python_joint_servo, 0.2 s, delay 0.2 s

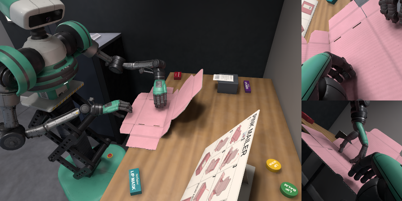R joints -9 20 -47 120 -37 -26 41, 358 74 6, 51 34 -79, 65 44 62, 47, tips 15 16 124, 21 78 126, 4 78 125, -12 79 121, -27 81 109. L joints 36 29 -21 85 66 -85 -59, 516 183 18, 0 4 -100, -22 97 4, 46, tips 15 -16 124, 21 -75 125, 5 -78 125, -13 -79 121, -27 -81 109. Torso joints 256. Base. Camera 822 -647 649, -32 76 -57, 94 33 -9
right.servo_j([-0.150, 0.354, -0.818, 2.086, -0.652, -0.448, 0.717])
right.gripper.move(0.047)
right.move_thumb(0.015, 0.016, 0.124)
right.move_index(0.021, 0.078, 0.126)
right.move_middle(0.004, 0.078, 0.125)
right.move_ring(-0.012, 0.079, 0.121)
right.move_little(-0.027, 0.081, 0.109)
left.servo_j([0.621, 0.512, -0.368, 1.488, 1.151, -1.489, -1.025])
left.gripper.move(0.046)
left.move_thumb(0.015, -0.016, 0.124)
left.move_index(0.021, -0.075, 0.125)
left.move_middle(0.005, -0.078, 0.125)
left.move_ring(-0.013, -0.079, 0.121)
left.move_little(-0.027, -0.081, 0.109)
torso.move(0.256)
base.move(0.000, 0.000, 0.000)

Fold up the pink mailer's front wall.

right.servo_j([-0.115, 0.353, -0.821, 2.072, -0.621, -0.458, 0.711])
left.servo_j([0.618, 0.507, -0.399, 1.462, 1.115, -1.485, -1.029])
left.gripper.move(0.053)
left.move_index(0.024, -0.087, 0.126)
left.move_middle(0.003, -0.080, 0.126)
left.move_little(-0.028, -0.080, 0.109)
torso.move(0.255)
